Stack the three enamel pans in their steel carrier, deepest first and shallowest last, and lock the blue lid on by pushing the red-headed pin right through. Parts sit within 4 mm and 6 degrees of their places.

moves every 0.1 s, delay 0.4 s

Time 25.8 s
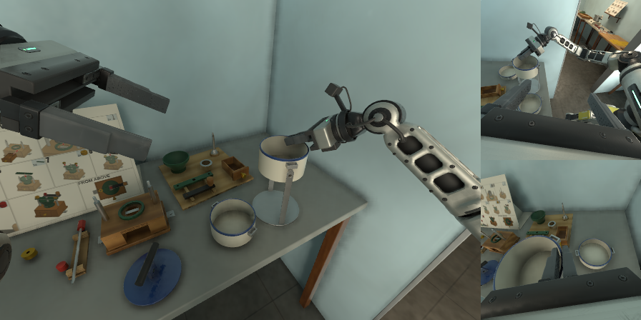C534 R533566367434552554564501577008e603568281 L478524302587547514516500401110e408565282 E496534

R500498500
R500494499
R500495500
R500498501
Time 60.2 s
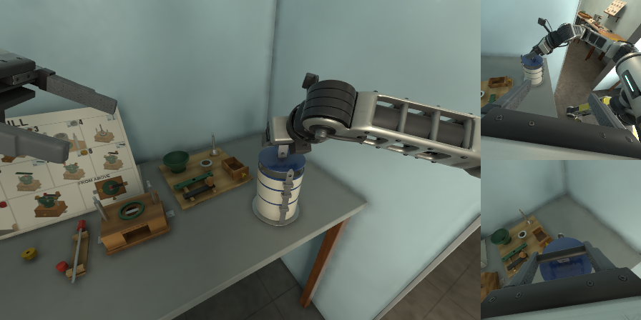C534 R527562356493565575600499510084e599538293 L460524300587547514516500401110e393564270 E496534

hold
hold
R500500500500500500500
hold
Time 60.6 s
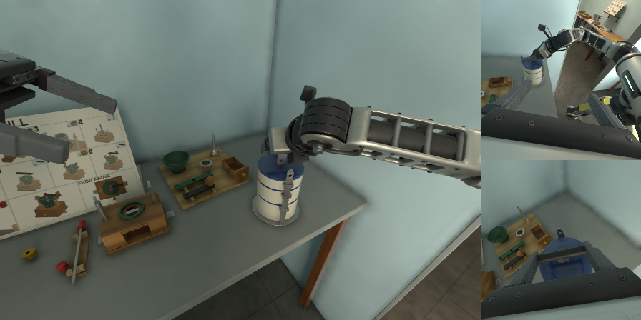C534 R527565356493565575600500510084e599540293 L460524301587547514516500401110e393564270 E496534

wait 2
R500500500500500500522 L489500506501503503460e495492499
R500498500 L477501512503507506460e488483495
R499487500 L466503518505510509460e482473492
R499474497501500499500 L460505521506512511468e482467493
R500463488 L458507522506513513500e485466494
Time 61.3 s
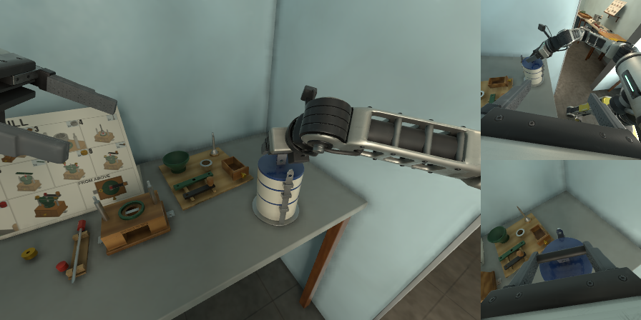C534 R527565356493565575600500510084e600540293 L459524301587547514515501401110e393564270 E496534

R500459477500500500500 L459511521506513513500e490468497
R500469462 L462516519506513513500e495474500
R499484451 L464520518506513513500e495476497
R500493447 L467525517507513513500e493474494
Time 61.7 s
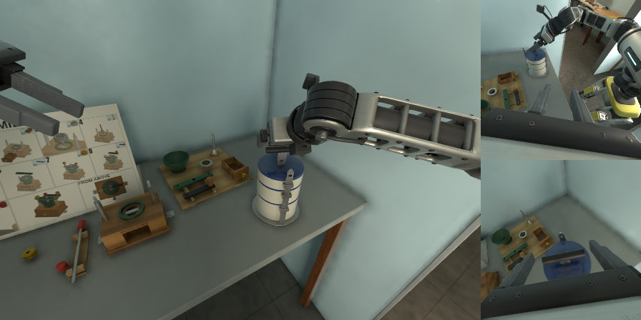C534 R527555354493565576600499510106e599535294 L442526310580561503496510401038e386550267 E496534

R500496448 L468530515507513513500e493478492
R500498458e499487499 L470535513507513513500e495485495
R500499471e499484498 L473538512506513513500e498492498
R500500484e500488498 L476543511506514513500e498495497
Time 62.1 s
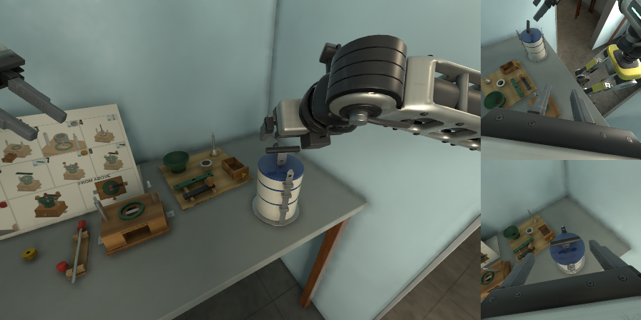C534 R527546337493565576599500510106e600530293 L428532317569573495477515404038e384542267 E496534

R500500494 L478546511507514513500e498496496
L478547510507513513500e497503497
L478547510507513513500e499507499
L478548510506513513500
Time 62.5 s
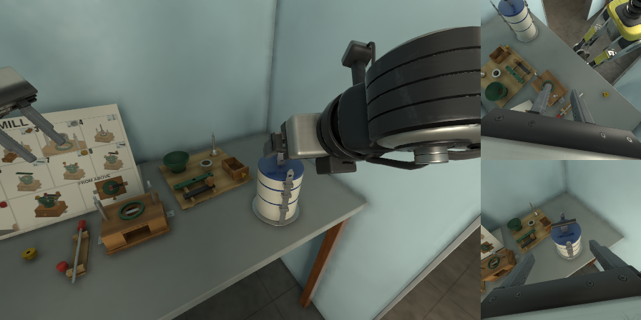C534 R527545321493565576600500510106e600525292 L416548322552585490456517412038e382535264 E496534

L478548510506513512500
L479549511506513512500
L480550512507513512500
L482548512507513512500
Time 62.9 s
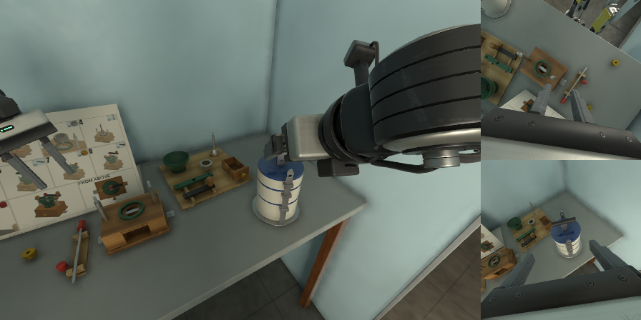C534 R527545321493565576600500510106e600524292 L406568327533594490436515425038e381536263 E496534

L484544511506512512500
L489534509505510510500
L494523507504508508500
L497512504
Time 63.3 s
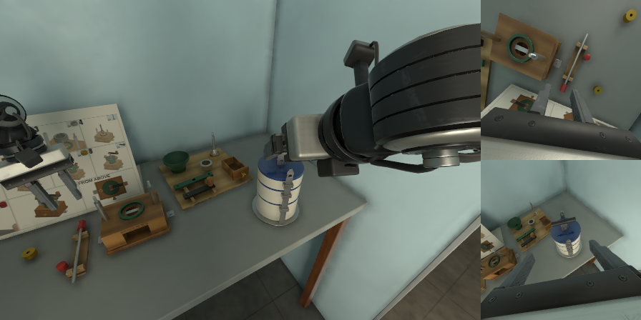C534 R527545321493565576600500510106e600524292 L397590331514599494420508440038e382541263 E496534

L499504501501501502500
hold
L500500500
hold
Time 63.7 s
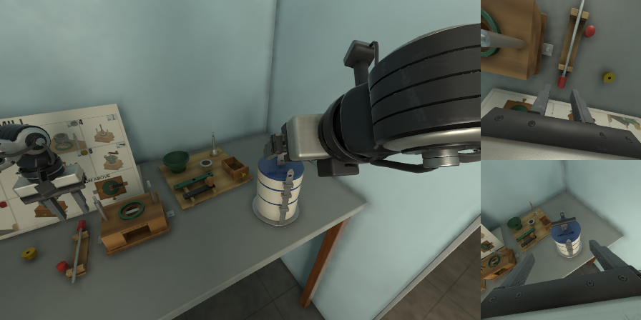C534 R527545321493565576600500510106e600524292 L393603335500600499412500452038e383545264 E496534

hold
L500507499
L499515499
L499520499
L500520500
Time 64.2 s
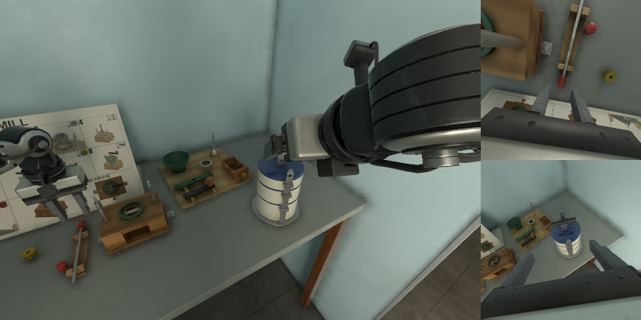C534 R527545321493565576600500510106e600524292 L393603335500600500412499452038e383545264 E496534

L500518500
L500515500
L500508500
hold
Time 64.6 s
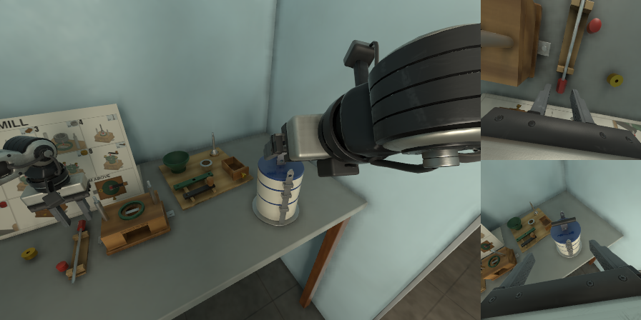C534 R527545321493565576600500510106e600524292 L392610335500600499412499452038e383547264 E496534

hold
L500500500500500499462
hold
hold
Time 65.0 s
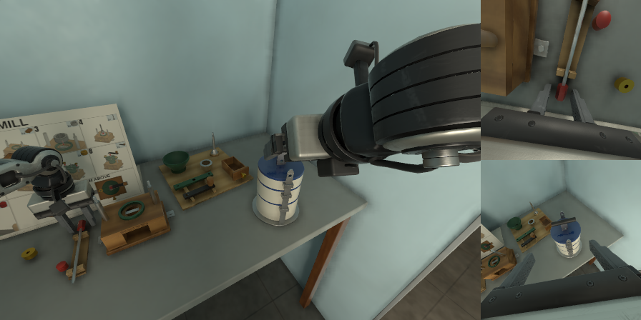C534 R527545321493565576600500510106e600524292 L392615335500600500412499452038e384549264 E496534

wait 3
L500487500
L501473500501500500500
L501460501502499499500
L501452502502499497500
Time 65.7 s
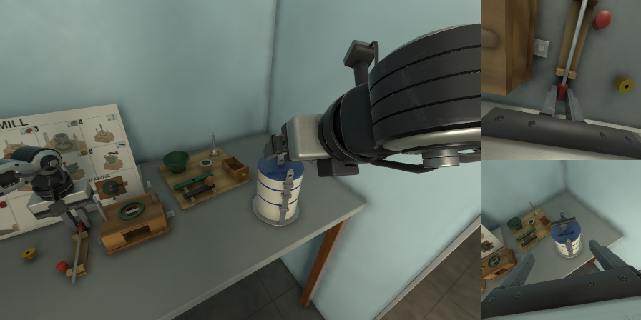C534 R527545321493565576600500510106e600524292 L392615335500600500412500452017e384549264 E496534

L501448505502499496500
L502448506501498496500
L502448507502498496500
L502448507502498496500
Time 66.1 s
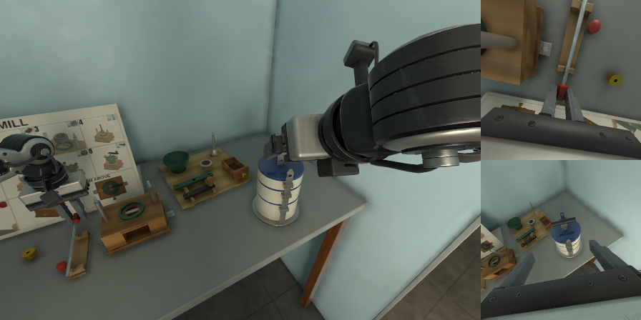C534 R527545321493565576600500510106e600524292 L392605335501600501412501452017e382546263 E496534

L501449507502498496500
L502452508502499496500e507480509
L501462506502499497500e506482509
L501473504
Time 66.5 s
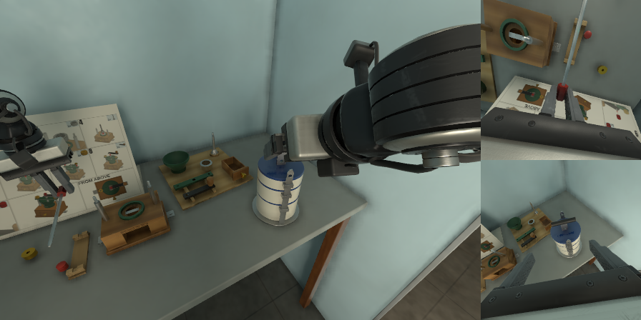C534 R527545321493565576600500510106e600524292 L393582337507600504414508450017e382539264 E496534

L500486502
L500495501
hold
hold
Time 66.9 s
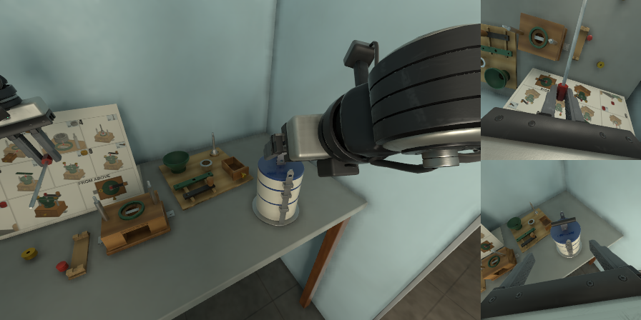C534 R527545321493565576600500510106e600524292 L394561340513599508416515448017e385530269 E496534

B501500497
B502500489
B505500476
L501500501 B507500463
R501501500 L502500502 B510500452
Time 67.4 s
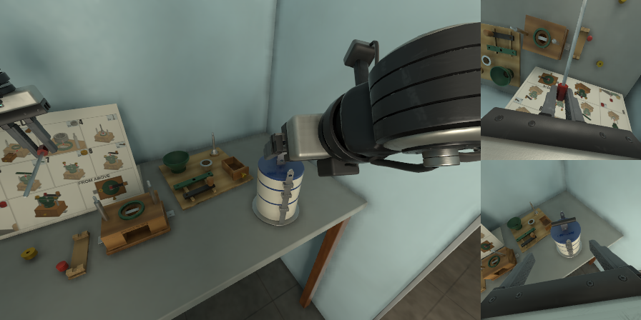C534 R527545321493565576600500510106e600524292 L394558341512599508416515448017e385530269 E496534

B512499443
R501500500 B514499435
B515499428
R501500500 L501500500 B515499424
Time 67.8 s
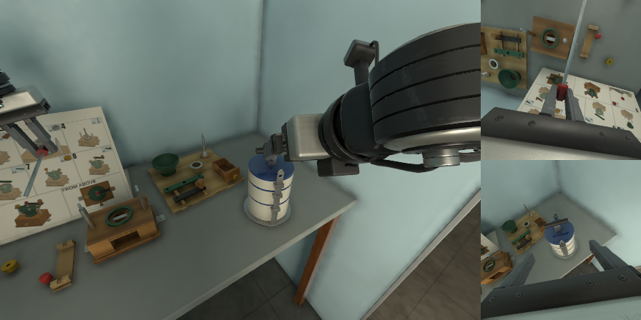C534 R527545321493565576600499510106e602524290 L394559341513599508416515448017e387530272 E496534

B515499423
B516499423
B515499426
B514499431
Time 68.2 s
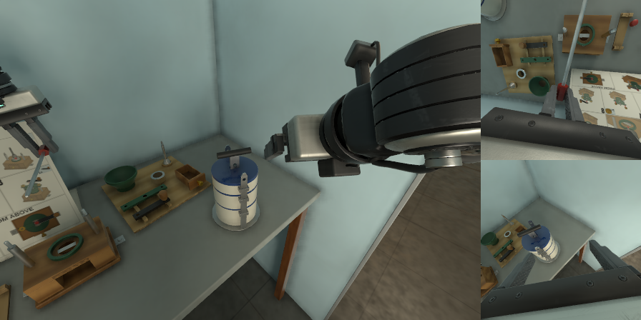C534 R527545321493565576600500510106e603524289 L394559341512599508416515448017e387530274 E496534

B513499438
B511499446
B509499456
L499499499 B506500468
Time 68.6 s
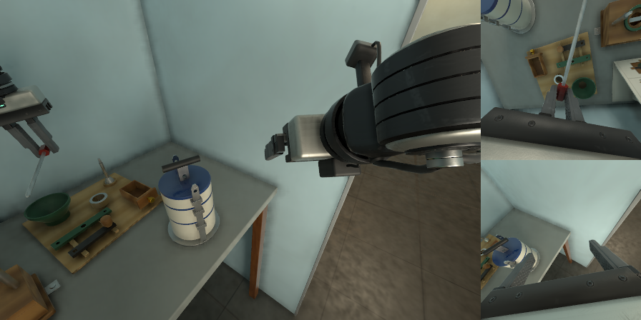C534 R527545321493565576600500510106e603524289 L394559341512599508416515448017e387530273 E496534

R499499500 B504500480
L498500499
R499500500 L499500499
hold
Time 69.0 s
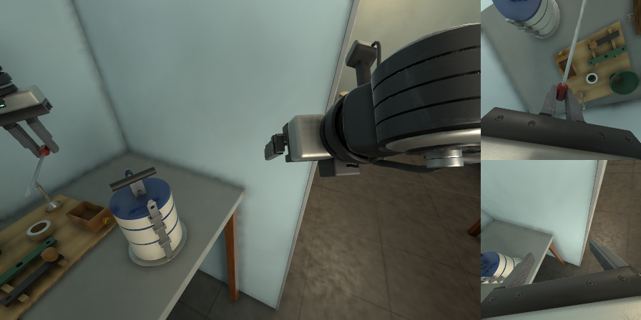C534 R527545321493565576600500510106e601524291 L394559341512599508416514448017e386530269 E496534

hold
R500500500 L500500500
hold
hold
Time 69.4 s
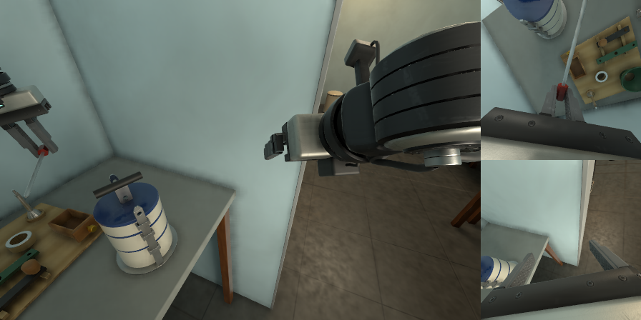C534 R527545321493565576600500510106e600524291 L394558341512599508416515448017e385530269 E496534

L500504509503498497500
L500509520506497493500
L500513529508496490500
L500515533509495488500
L500516535510494487500
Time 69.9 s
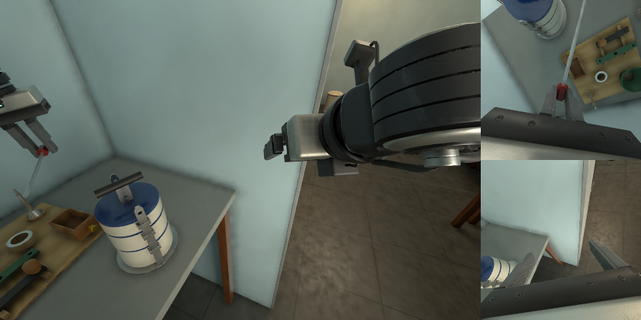C534 R527545321493565576600500510106e600524292 L394559341513599509416515448017e385530269 E496534

L500515536511494487500
L502515533511494487500
L504515528511494487500
L508513519511494488500
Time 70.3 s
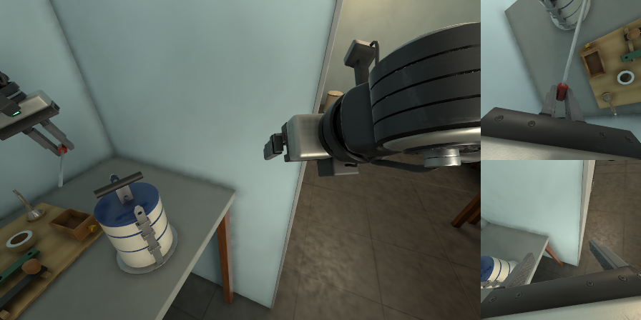C534 R527545321493565576600500510106e600524292 L394565355529593523425537445017e389534274 E496534

L511510509510494488500
L511507500509495489500
L510504495507496491500
L507502496
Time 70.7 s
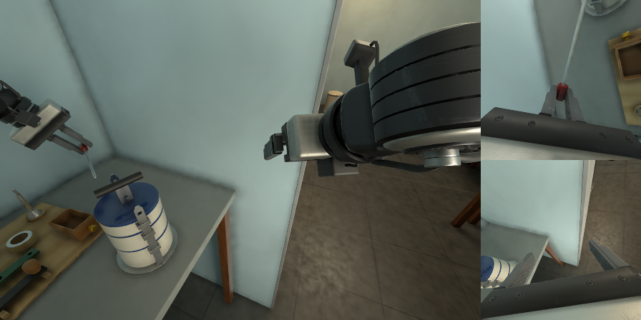C534 R527545321493565576600500510106e600524291 L396572367543581540439559447017e392539277 E496534

L504500498501500498500
hold
hold
hold
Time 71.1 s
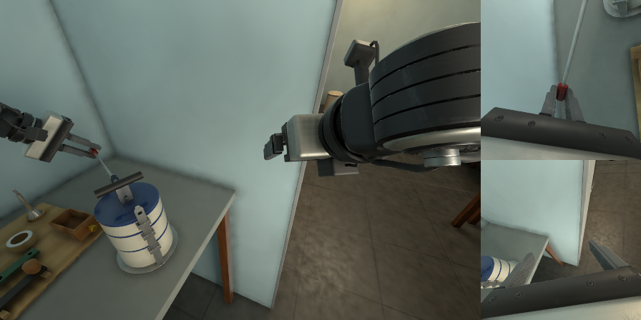C534 R527545321493565576600500510106e600524292 L400574367549571550450570450017e386546269 E496534

L501500498
L502500496
L503500495
L504500495
L504500495
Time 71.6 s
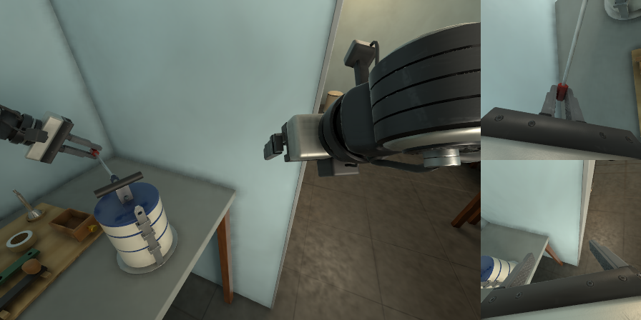C534 R527545321493565576600500510106e600524292 L400574366550570550450571450017e386546269 E496534

L504500495
L504500496
L504500497
L502500498
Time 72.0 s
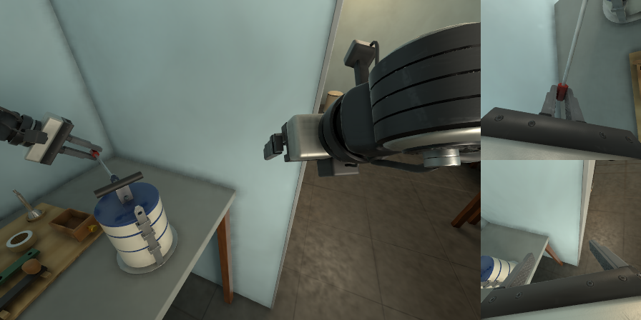C534 R527545321493565576600500510106e600524292 L402574364550571550450571450017e384547266 E496534

L501500499
hold
hold
L506500494
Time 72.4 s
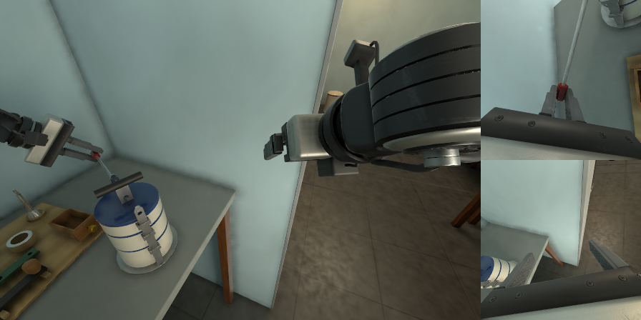C534 R527545321493565576600500510106e600524292 L403574363550571550450571450017e383547265 E496534

L512500488
L514500485500499500500
L514499486
L512500488
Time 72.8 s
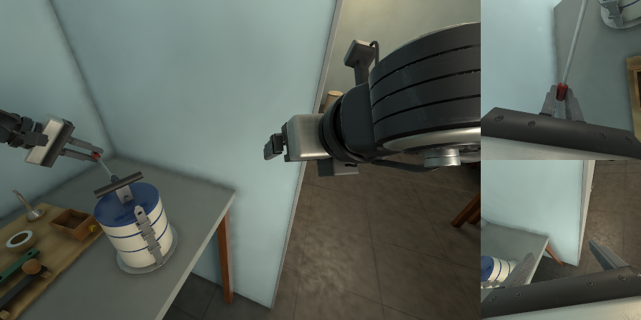C534 R527545321493565576600500510106e600524292 L404574362550571550450571450017e383547264 E496534

L510500489
L510500490
L509500491
L509500491
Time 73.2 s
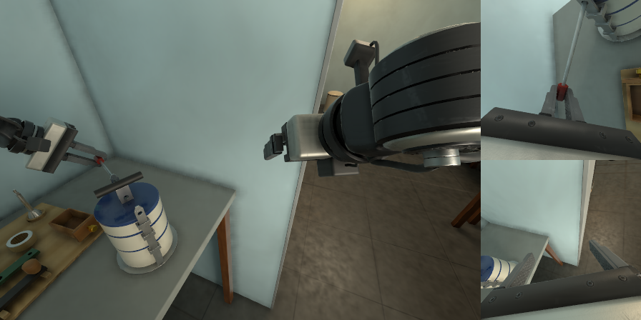C534 R527545321493565576600500510106e600524292 L410574356549571551450571450017e379547257 E496534

L509500491
L512500489
L513500487
L514499486
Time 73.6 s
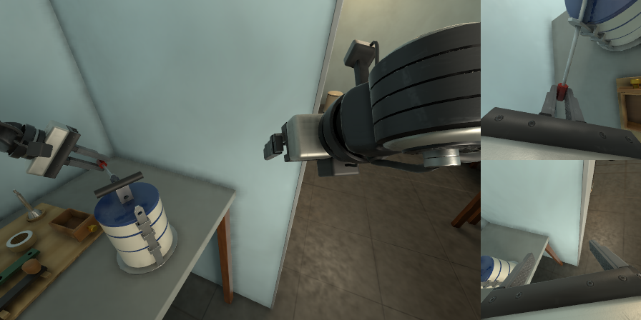C534 R527545321493565576600500510106e600524292 L414574352550571551450571450017e377547254 E496534

L514499486
L512500488
L510500490
L509500492
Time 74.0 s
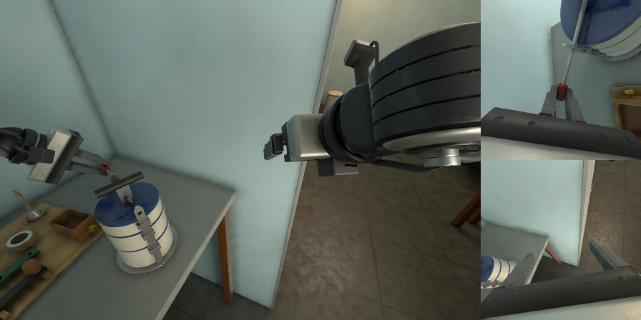C534 R527545321493565576600500510106e600524292 L419574347549571551450571450017e376546250 E496534

L508500492
L507500492
L507500493
L506500494
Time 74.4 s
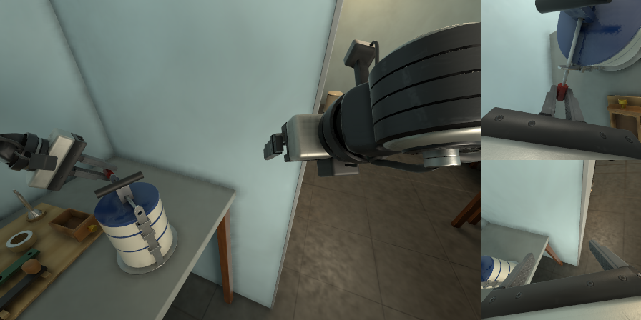C534 R527545321493565576600500510106e600524292 L424574342550571551451571450017e375546247 E496534

L505500495
L504500496
hold
hold
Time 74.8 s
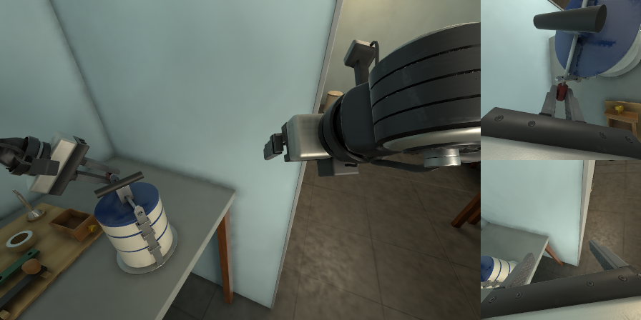C534 R527545321493565576600500510106e600524292 L427574339550571550450571450017e374545245 E496534

hold
L500499500500500500510
hold
hold
hold
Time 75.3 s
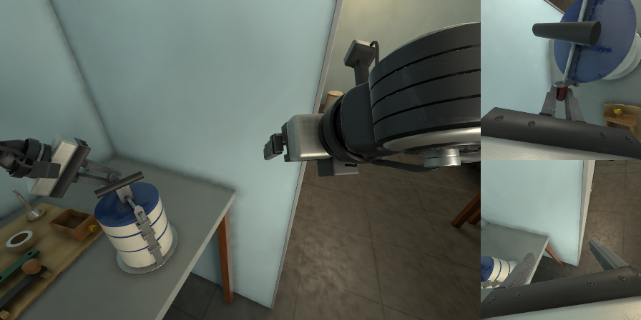C534 R527545321493565576600500510106e600524292 L428574338550571550450571450017e374545244 E496534

hold
hold
L490498509
L481492518
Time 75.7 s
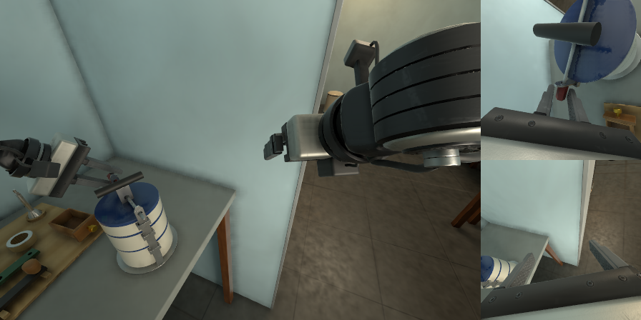C534 R527545321493565576600500510106e600524292 L428574338550571550450571450027e374545244 E496534

L479477521
L482465516499500500500
L493464499495498497500
L506471482491496493500
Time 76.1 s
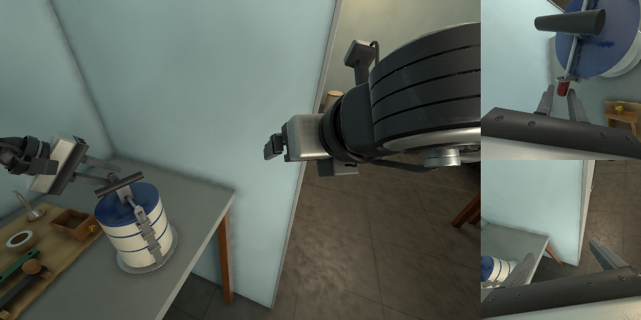C534 R527545321493565576600500510106e600524292 L425573341549571551450571450027e374545245 E496534

L515477468488495490500
L520481461486494489500
L522483458486494489500
L523483457486495489500
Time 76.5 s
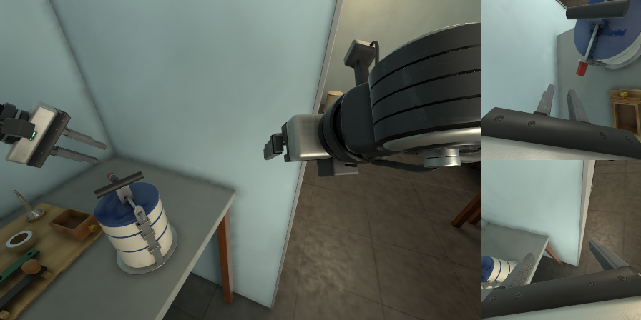C534 R527545321493565576600500510106e600524292 L421558342552571547456569443027e375542250 E496534

L523483457485495489500
L522482458485495489500
L523482458486495488500
L523482458486495488500
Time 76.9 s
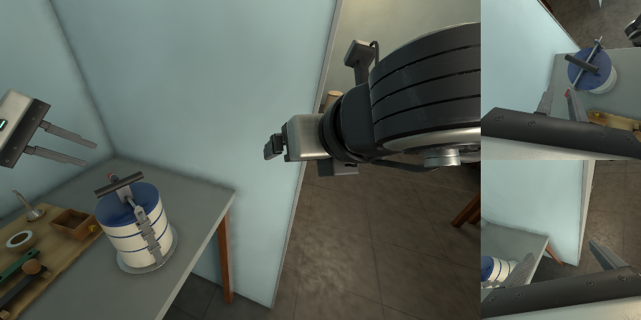C534 R527545321493565576600500510106e600524292 L430550325560571537472562427027e373539242 E496534

L523482458485495489500
L523482458485495489500
L523481458485495488500
L522481458486495488500
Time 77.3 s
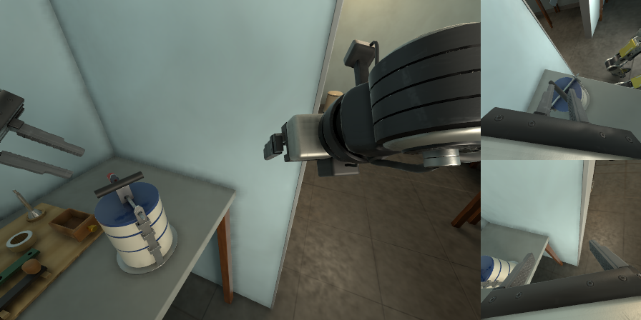C534 R527545321493565576600500510106e600524292 L440543306569567528488549414027e371536233 E496534

L522481458486495489500
L523481459485494489500e501494475
L523481460485495488500e503496475
L521482462487495489500e504498476
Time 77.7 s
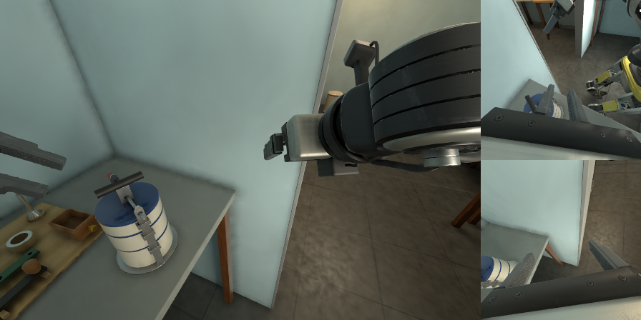C534 R527545321493565576600500510106e600524292 L449535288577560520501530405027e371532223 E496534

L516485470490496491500
L511489479493498494500
L506495489496499496500
L502498496
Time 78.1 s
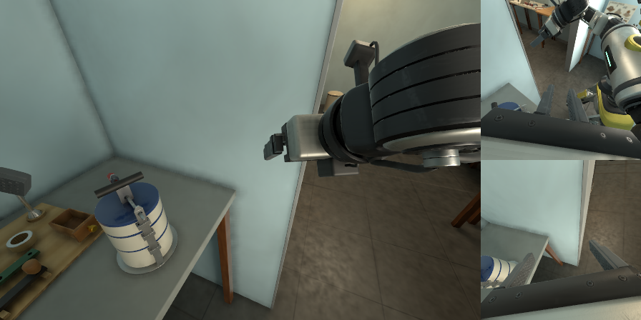C534 R527545321493565576600500510106e600524292 L458528273584552515512511401027e372531215 E496534

hold
hold
hold
hold
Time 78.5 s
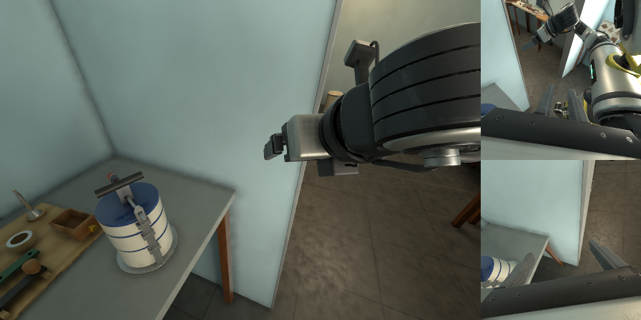C534 R527545321493565576600500510106e600524292 L462524265587547514516501401027e373530208 E496534

hold
hold
hold
L501500500499500500500
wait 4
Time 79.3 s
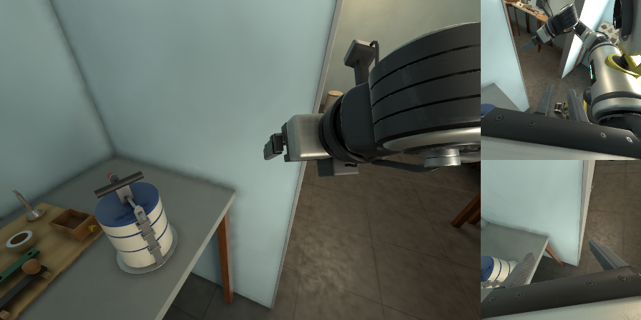C534 R527545321493565576600500510106e600524292 L462524265587547514515500401027e373530208 E496534

hold
hold
hold
hold
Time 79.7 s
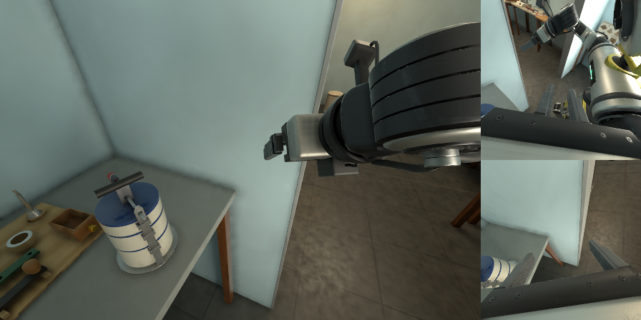C534 R527545321493565576600500510106e600524292 L462524265587547514515500401027e373530208 E496534

hold
hold
hold
hold
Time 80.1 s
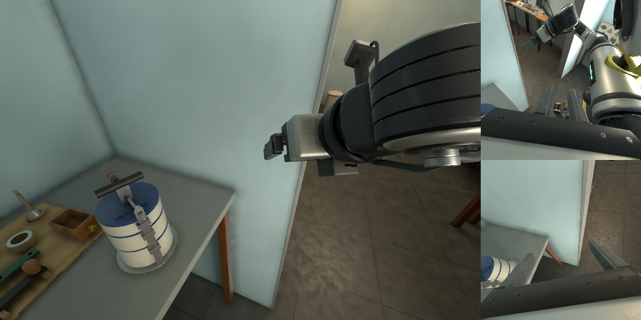C534 R527545321493565576600500510106e600524292 L462524265587547514515500401027e373530208 E496534

done
